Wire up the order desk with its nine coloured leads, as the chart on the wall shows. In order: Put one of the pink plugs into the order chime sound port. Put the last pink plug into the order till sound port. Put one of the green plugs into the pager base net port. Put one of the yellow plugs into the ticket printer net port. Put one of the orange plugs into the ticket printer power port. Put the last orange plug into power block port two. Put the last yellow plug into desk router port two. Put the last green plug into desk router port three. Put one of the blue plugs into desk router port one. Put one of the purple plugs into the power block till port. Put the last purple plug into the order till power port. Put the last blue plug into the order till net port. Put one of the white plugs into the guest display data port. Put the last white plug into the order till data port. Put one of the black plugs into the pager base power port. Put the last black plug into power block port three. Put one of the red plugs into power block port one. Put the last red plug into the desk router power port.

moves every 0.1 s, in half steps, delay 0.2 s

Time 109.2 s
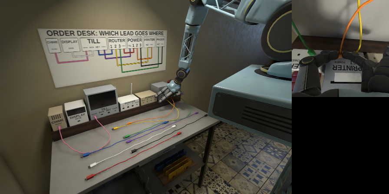C524 R546617519473588539416498445008t500483658i530626655m500515661r470627655e570448452

Rt500496500m500503499r500502498
hold
Rt500499500r500498501
Ri500499501r500497503
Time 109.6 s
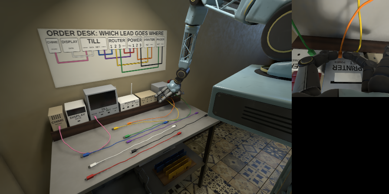C524 R546617519473588539416498445012t500481657i530626655m500517660r470629653e570448452

Rr500496503
Rt500500501r500498502
hold
R501500498r500499502
R505500491r500499501
R510500483
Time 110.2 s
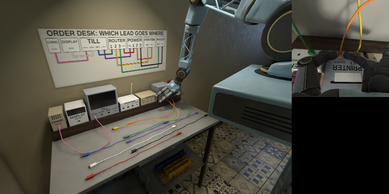C524 R546617519473588539416498445015t500480658i530625656m500518660r470626656e570448452

R513500477
R514500480r500503497
R507500488
hold
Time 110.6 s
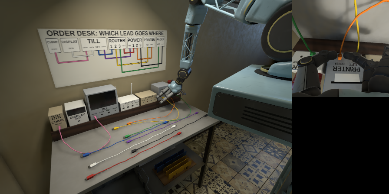C524 R549618515473588539416498445015t500479658i530625656m500518660r470621660e569448451

hold
hold
R497500501t500504500m500497500r500503497
R497502501t500505500m500495500
R495504501
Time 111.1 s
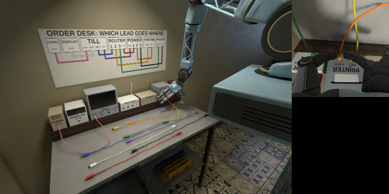C524 R549617515473588539416498445015t500480658i530625656m500518660r470622660e568447451

Rt500503498i500497502m500494497r500502498
R497500501t500499500i500500501m500499500r500504497
Rt500500499m500498499
Rt500504498i500497503m500493497r500500499
